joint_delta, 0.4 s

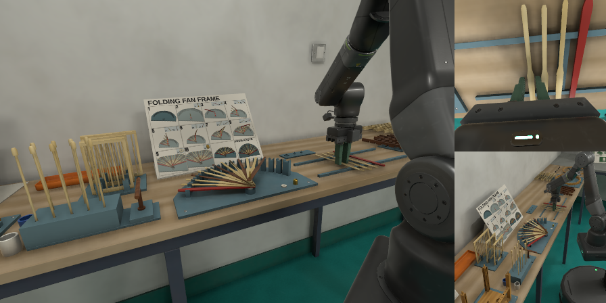R joints 44 31 97 0 52 -20, 329 -349 14, 0 0 -100, -41 -91 0, 21. Torso joints 334. Base. Camera 97 425 266, 70 -67 -27, -70 -71 -6

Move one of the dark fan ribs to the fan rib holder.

R466461503500537570500 B500500500
